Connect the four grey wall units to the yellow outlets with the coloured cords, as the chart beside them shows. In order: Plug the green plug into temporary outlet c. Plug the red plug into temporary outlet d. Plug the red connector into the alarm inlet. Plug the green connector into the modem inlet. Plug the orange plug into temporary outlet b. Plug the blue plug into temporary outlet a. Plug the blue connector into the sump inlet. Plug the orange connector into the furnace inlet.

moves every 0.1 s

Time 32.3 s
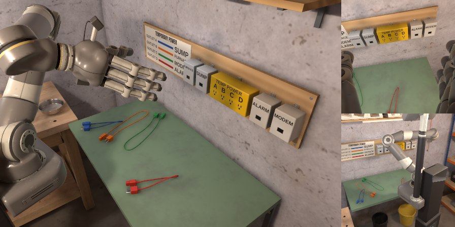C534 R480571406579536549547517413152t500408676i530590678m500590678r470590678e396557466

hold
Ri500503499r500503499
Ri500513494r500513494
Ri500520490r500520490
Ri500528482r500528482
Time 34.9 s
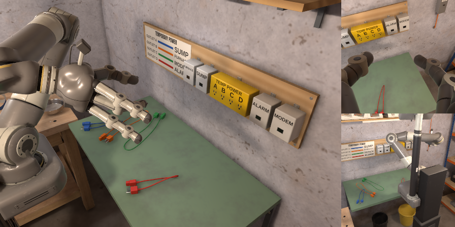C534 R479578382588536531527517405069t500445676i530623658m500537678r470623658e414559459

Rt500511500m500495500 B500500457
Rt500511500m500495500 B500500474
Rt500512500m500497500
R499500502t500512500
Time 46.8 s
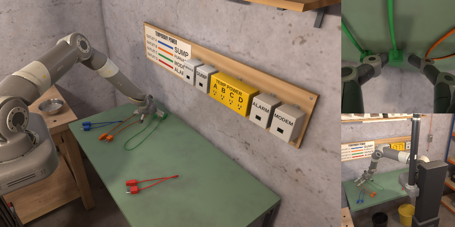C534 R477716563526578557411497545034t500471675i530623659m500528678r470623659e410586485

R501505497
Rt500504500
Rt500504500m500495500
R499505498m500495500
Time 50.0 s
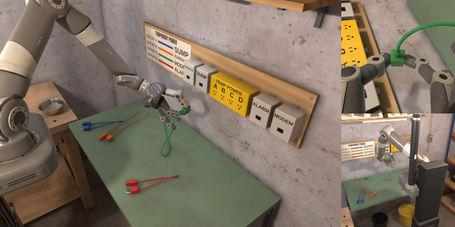C534 R515650476587540472465591522018t500477675i530597675m500518677r470594676e403542468

R519480457491500487500
R520482456492499486500
R520482457492499486500
R522483458492499486500
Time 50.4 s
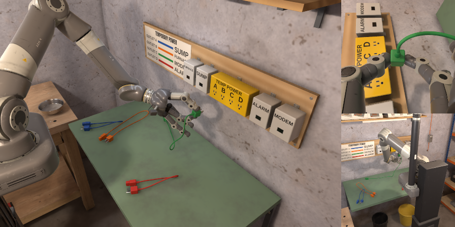C534 R524641457594518470484598510018t500477675i530595676m500518677r470594676e401548472

R525483462493498487500e510523511
R530485478494498490500
R533487494496499494500
R527491506498500497500
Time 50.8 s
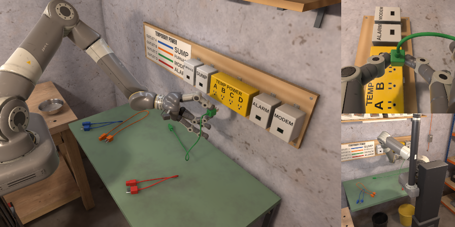C534 R538635450596504471496600502018t500477675i530595676m500518677r470594676e407556476

R518495510
R509497507
R503499502t500524490i500498500m500463481r500498501
Rt500519493i500496501m500470486r500495503
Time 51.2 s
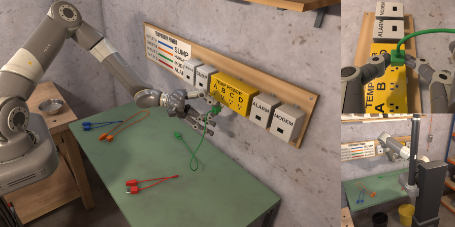C534 R541634452596504471497600502018t500477675i530594677m500519677r470594676e409558476

Rt500513495i500496502m500478491
Rt500513496i500498501m500479492r500498501
Ri500501500r500501499
hold
Ri500502499r500503499
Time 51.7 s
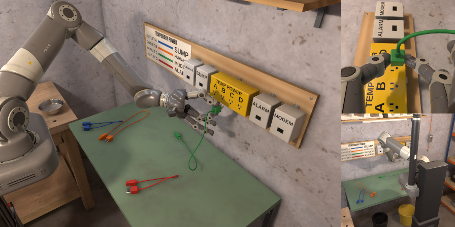C534 R541634452596504471497600502019t500477675i530592678m500519678r470591677e409558476

hold
hold
R501500500
R504498503500499499500
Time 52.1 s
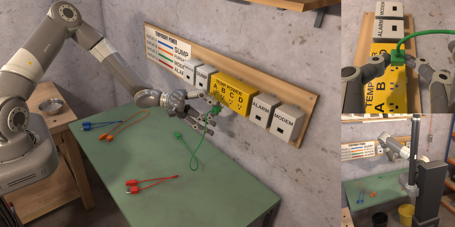C534 R541634452596504471497600502019t500477675i530593677m500519678r470594677e409558476

R508497505
R510497506500499499500
R509497505i500501499m500478491r500501500
R505498503500499500500
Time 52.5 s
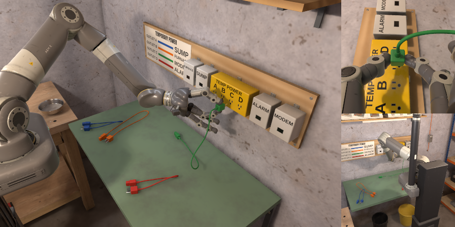C534 R545633455596502472498600502019t500477675i530593677m500519678r470594677e411559476

R501499501
hold
hold
hold
R502500501
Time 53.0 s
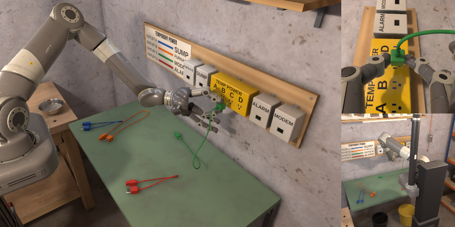C534 R545633455596503473498600502019t500477675i530594676m500519678r470595677e411559476

R503500502
R504500502
R504499502
R504499502
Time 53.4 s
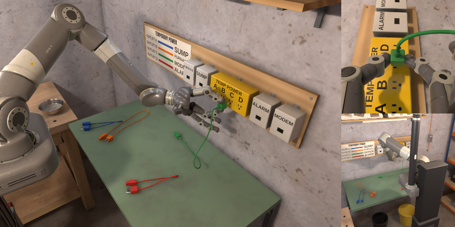C534 R547633456596503473498600502019t500477675i530594676m500519678r470595677e412559476

R503499502
R504500502
R504500503
R504500503
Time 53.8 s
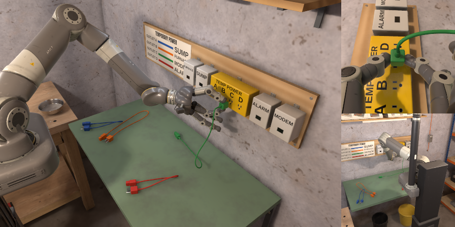C534 R549632457596503473498600502019t500477675i530594676m500519678r470595677e413560476

R504500503
R505500503
R505500503
R505499502
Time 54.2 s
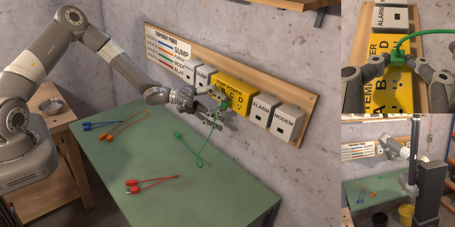C534 R550633458596503473498600502019t500477675i530594676m500519678r470595677e414561476

R505499502t500516494m500474488
R505499503t500519492m500469485
R506499504t500522490m500465482
R508499504t500525489m500461479
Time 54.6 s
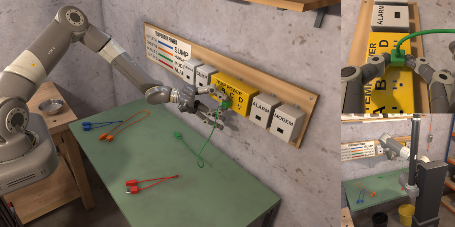C534 R552632459596503473498600502018t500477675i530594676m500519678r470595677e415561476

R508499504t500527488m500458476
R508499504t500528487m500456474
R509499505
R510499506
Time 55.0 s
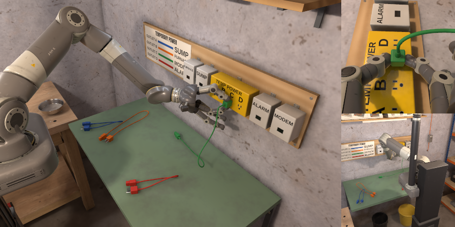C534 R553632460596503472498600502018t500478675i530594676m500519677r470595677e416562476

R512499506
R512499506
R512498506
R514499507
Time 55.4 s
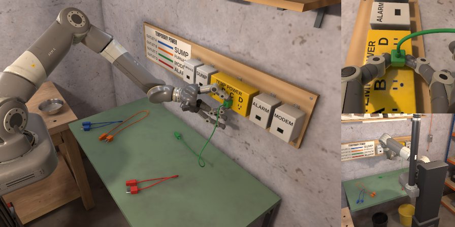C534 R554632460596503472498600502018t500478674i530594676m500519677r470595677e417563476

R503502501500500500500
hold
hold
hold
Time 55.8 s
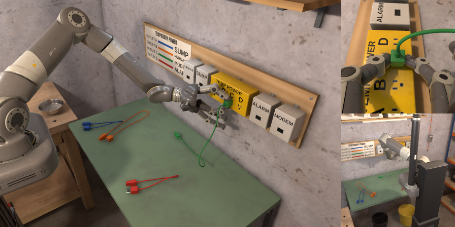C534 R554632460596503472498600502018t500478675i530594676m500519677r470595677e416562476

hold
hold
R501501500
R498500498
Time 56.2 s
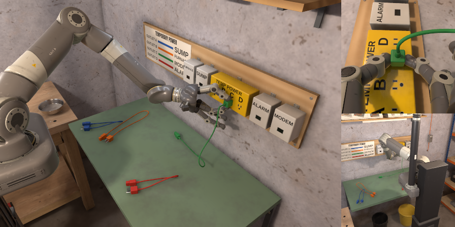C534 R553632460596503472498600502018t500478675i530594676m500519677r470595677e416562476

hold
hold
hold
R499500499t500515494m500476490
R500500500t500499500m500499500
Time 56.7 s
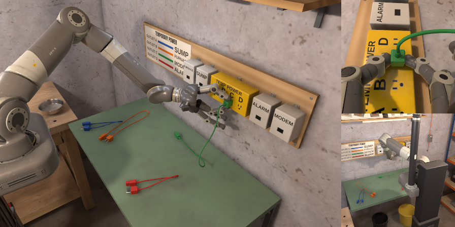C534 R553632460596503472498600502019t500477675i530594676m500519677r470595677e416562476

Rt500498500m500501500
Rt500498500m500502500
R495499500t500497500m500503500
R488499501t500495500i500509496m500506500r500509496
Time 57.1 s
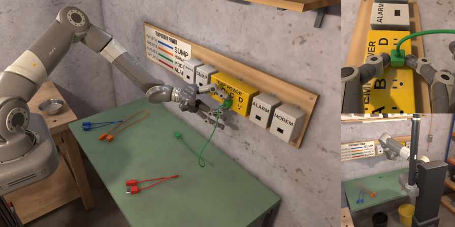C534 R552632460596503472498600502025t500474675i530594676m500522678r470595677e415562476

R478499502t500494500i500516491m500506500r500517491
R469500502499500501500t500497500i500522488r500521487
R460502502497498505500i500519487r500517488
R457504499496497508500i500515489r500513490
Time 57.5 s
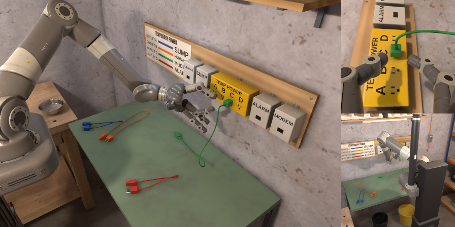C534 R537633461596507474492600499034t500470675i530618663m500528678r470616664e406556476

R467507495494496511500t500500501r500509492
R480510493492495514500i500508493r500506495
R487511492492495515500i500508493
R487511492492494516500i500505496r500502498
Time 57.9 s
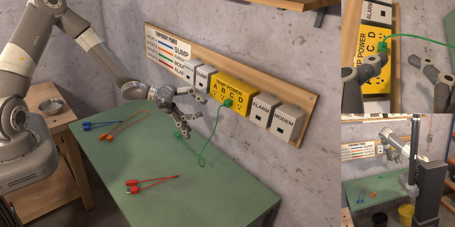C534 R528638458595524480473595486035t500470676i530623658m500528678r470625657e400545471

R486510493492494516500i500503497
R487509492492494515500
R488510493492494515500r500504496
R488510493493494515500r500505496
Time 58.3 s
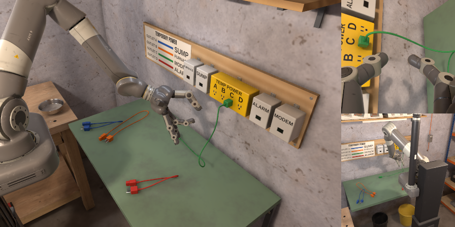C534 R522643456589543485454584471035t500470676i530625657m500528678r470621660e400535463

R487510492493494515500
R488510492493493516500
R488510492493493516500r500501499
R488510492494492515500
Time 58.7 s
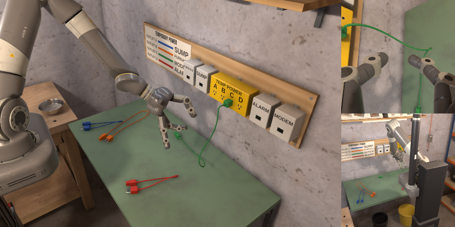C534 R516648452579561488441568457035t500470676i530625656m500528678r470625656e401528456

R488511493495491515500
R488511491495492515500
R488511492495492515500
R488511494495491515500
